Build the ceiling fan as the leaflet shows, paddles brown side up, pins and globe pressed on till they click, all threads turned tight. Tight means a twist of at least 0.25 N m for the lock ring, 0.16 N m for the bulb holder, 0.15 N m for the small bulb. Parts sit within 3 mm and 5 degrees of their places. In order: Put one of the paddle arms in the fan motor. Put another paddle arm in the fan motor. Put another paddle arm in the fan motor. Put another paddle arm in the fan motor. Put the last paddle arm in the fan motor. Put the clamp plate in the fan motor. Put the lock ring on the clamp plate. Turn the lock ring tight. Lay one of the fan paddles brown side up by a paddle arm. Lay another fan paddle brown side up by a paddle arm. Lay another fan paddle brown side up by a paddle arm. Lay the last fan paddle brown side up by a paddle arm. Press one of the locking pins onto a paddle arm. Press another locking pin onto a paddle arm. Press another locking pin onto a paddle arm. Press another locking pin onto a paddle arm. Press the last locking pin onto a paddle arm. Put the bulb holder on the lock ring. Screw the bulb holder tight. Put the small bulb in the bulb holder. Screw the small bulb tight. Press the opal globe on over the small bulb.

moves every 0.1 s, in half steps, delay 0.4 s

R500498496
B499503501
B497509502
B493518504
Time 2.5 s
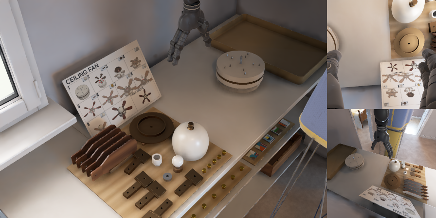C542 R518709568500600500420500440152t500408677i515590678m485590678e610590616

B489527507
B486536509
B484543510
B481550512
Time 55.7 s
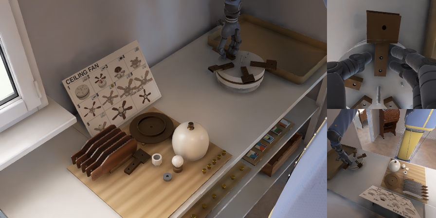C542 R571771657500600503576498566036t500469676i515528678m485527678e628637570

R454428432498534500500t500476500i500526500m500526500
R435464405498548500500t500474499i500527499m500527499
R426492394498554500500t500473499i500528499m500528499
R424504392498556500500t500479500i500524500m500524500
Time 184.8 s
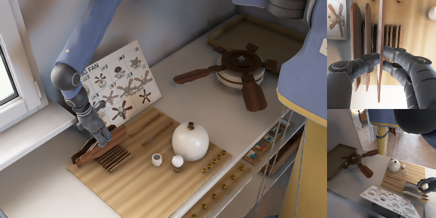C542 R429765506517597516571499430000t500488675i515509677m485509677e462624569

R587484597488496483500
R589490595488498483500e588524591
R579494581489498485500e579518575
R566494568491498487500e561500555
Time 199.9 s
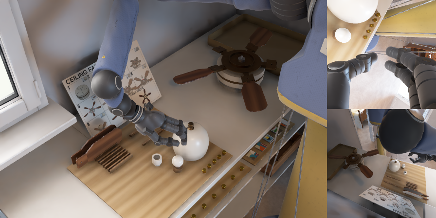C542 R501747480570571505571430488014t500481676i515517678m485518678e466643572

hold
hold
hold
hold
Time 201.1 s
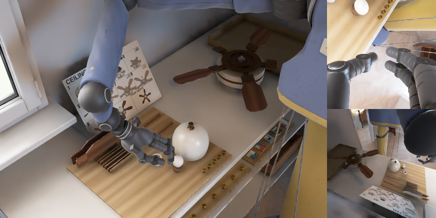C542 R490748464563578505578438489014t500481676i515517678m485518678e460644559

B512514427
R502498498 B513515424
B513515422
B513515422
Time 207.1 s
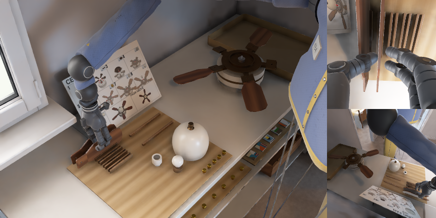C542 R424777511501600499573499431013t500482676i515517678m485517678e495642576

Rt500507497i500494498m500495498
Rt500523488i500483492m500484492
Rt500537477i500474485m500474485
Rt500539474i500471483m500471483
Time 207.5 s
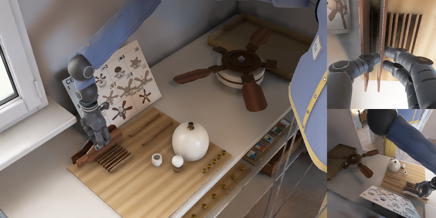C542 R424777511501600499573499431002t500487677i515512678m485512678e495642576

Ri500470482m500470483
Ri500470483
hold
hold
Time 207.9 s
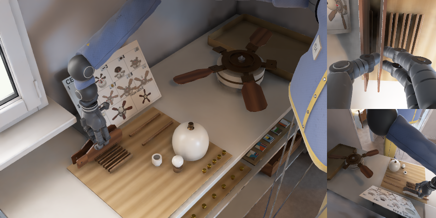C542 R424777511501600499573499431000t500488676i515509678m485509678e495642576

hold
hold
R502494500
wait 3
R502476498
R504452500e503474510
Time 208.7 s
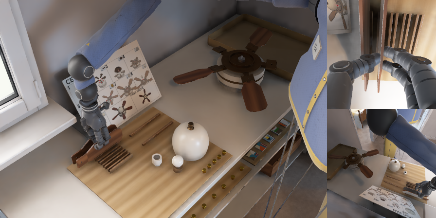C542 R424777511501600499573499431000t500489675i515509678m485509677e496642576

R521428508498502498500e510460527
R546420520495506494500
R578438539491510491500
R605468553487514485500
R614484560485514485500
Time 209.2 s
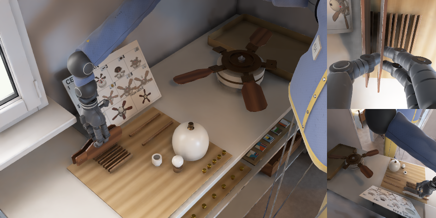C542 R424772512500600499573499431000t500489675i515509678m485509677e496638578

R614486560485514485500e587504595
R618488560484516483500e590502590
R617488556483514485500e600504590
R618490558483514485500e606506585
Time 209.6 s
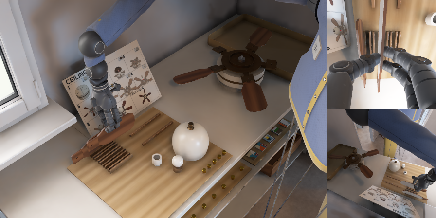C542 R436760518505600494569493428000t500489675i515509678m485509677e507633594

R616488560483516485500e616502582
R618488560481516488500e621500578
R618488560481514488500
R618486560481514488500
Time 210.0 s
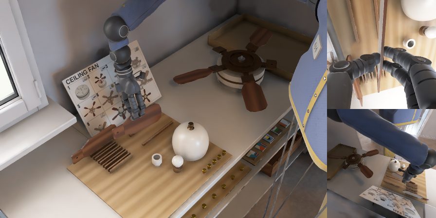C542 R464758532514597480558476422000t500489675i515509678m485509677e527633615

R618488558481514488500
R616488558481514490500
R616488560481514490500
R616488560481514492500
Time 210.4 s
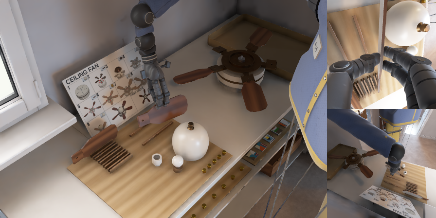C542 R489755545519592466546461420000t500489675i515509678m485509677e554632633

R616488560481514492500
R616488558481514492500
R614488558481514492500
R614488558481514494500e619476502
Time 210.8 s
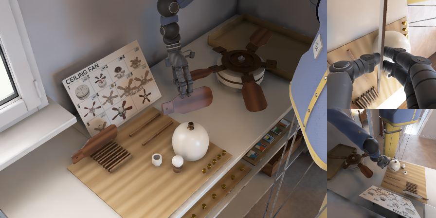C542 R514753558521585451534447422000t500489675i515509678m485509677e584630644

R616488558479514494500e614476496
R615488556479514494500e604478491
R616488558481514494500e595476490
R614488558480514496500e583476487
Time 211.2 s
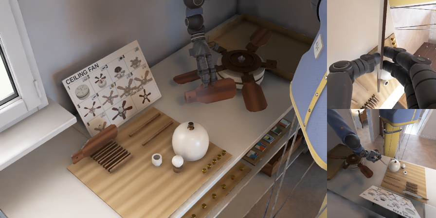C542 R539750571519576438522435427000t500489675i515509678m485509677e614625648

R618488558480514496500
R616488558480514498500
R616488558480512498500
R615490556480512498500e524478494
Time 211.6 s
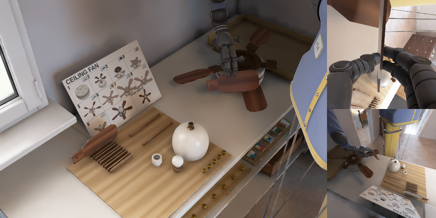C542 R564748584514565425512424436000t500489675i515509678m485509677e639619646

R615490556482514498500e510480495
R615490556480514498500e482484504
R613488556480512498500e455490512
R595490548484510499500t500537476i500469482
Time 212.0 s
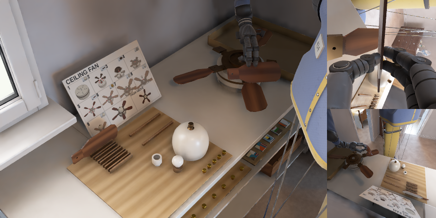C542 R590745598506552415504415448000t500489675i515509678m485509677e655612642

R578492537486508501500e437508520
R569494532488508501500e426520521
R550496524490506499500e424522521
R529498511494502499500e431522516
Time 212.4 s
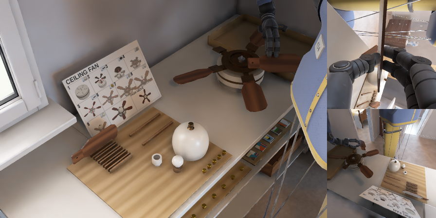C542 R615743611496539408499408461000t500489675i515509678m485509677e656607641

R520498504496500500500e441520513
R518498504496500500500e445524515
R518498504496502500500
R518500504496502500500
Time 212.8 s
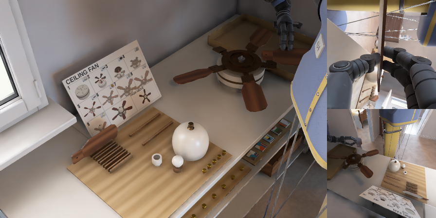C542 R630741619489531405497405469000t500489675i515509678m485509677e648608644

R518500504
R518498504496502498500
R519498506e429536510
R518500504496502500500e438536507
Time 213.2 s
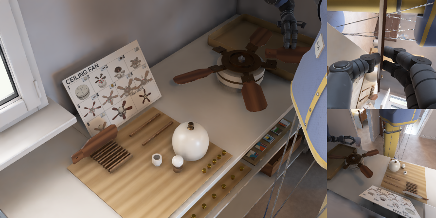C542 R634741621488528405497404472000t500489675i515509678m485509677e642610645

R518498502e446526507
R524500502496502500500
R533512505494504501500
R543522510492506501500
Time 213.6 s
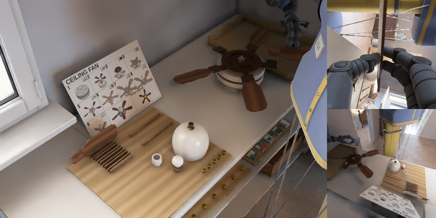C542 R638741624486526404496403475000t500489675i515509678m485509677e633613647

R548522516492506501500
R548522520494506501500
R546540518494506501500
R542562516494506503500
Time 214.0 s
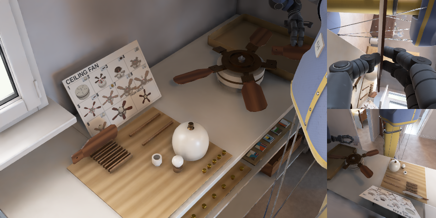C542 R643742626484522404496402478000t500489675i515509678m485509677e625618648

R529564511
R516550505498502500500e503584484
R506538499e515556489
R506534497e519550490
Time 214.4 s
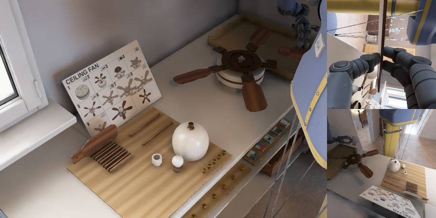C542 R652747631480517403496401484000t500489675i515509678m485509677e620633647

R504534500e519546488
R504538500e519550486
R502538500e519548486
R500526496e513538489
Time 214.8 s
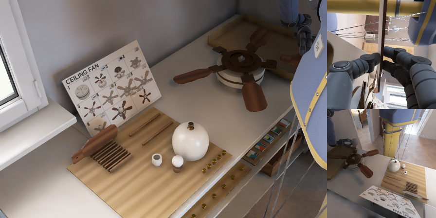C542 R658761633477513403497401487000t500489675i515509678m485509677e620652645

R500508496e507524493
hold
hold
hold
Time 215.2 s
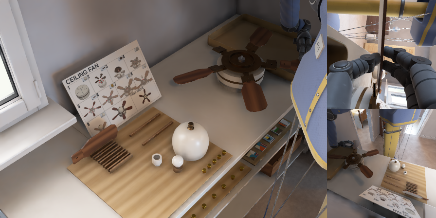C542 R659770634478513403497401487000t500489675i515509678m485509677e624659643

hold
hold
R500498496
hold
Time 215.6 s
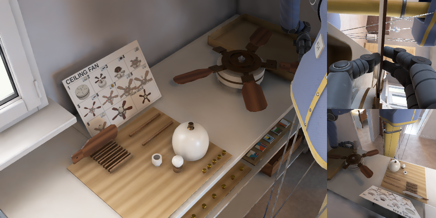C542 R659771633477514404497401487000t500489675i515509678m485509677e624660642

hold
R494496501498502500500e506514495
R486496503496502500500e510512497
R484496503e506510497
R482498504498500500500e500510496
R478498504
R474496504
